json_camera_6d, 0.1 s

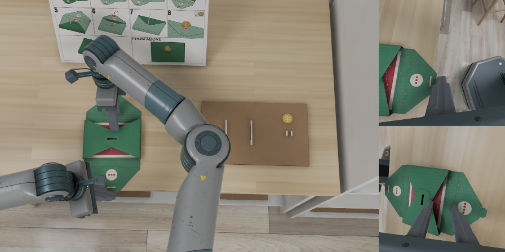R -206 -18 1369, 0 59 81, 0 -81 59, 41. L -213 187 1310, 34 25 91, 23 91 -34, 0. Base. Camera 1335, 0 -27 -96
{"right": {"position": [-0.206, -0.018, 1.369], "rotation": [-1.000, 0.003, -0.001, -0.003, -0.809, 0.588], "gripper": 0.041}, "left": {"position": [-0.213, 0.187, 1.310], "rotation": [0.914, -0.320, -0.251, 0.227, 0.914, -0.337], "gripper": 0.000}, "base": [0.000, 0.000, 0.000]}

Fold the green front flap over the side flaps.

{"right": {"position": [-0.207, -0.017, 1.377], "rotation": [-1.000, 0.003, -0.003, -0.005, -0.808, 0.590], "gripper": 0.042}, "left": {"position": [-0.215, 0.189, 1.320], "rotation": [0.935, -0.199, -0.292, 0.107, 0.947, -0.303], "gripper": 0.000}, "base": [0.000, 0.000, 0.000]}
